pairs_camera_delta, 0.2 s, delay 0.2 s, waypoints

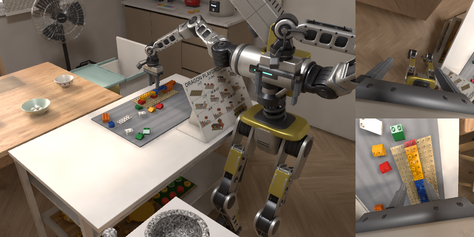R -133 -188 1902, 1 85 52, -72 -35 60, 44. L 298 -72 1032, 1 85 52, -75 -33 57, 110. Base. Camera 924, -1 -85 -52

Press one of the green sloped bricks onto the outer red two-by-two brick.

R: position x=-60 y=+52 z=-62 rotation rx=-0.1 ry=-0.9 rz=-0.8 | L: position x=-1 y=+0 z=+0 | base forward=+1 left=+0 turn_left=+0.1
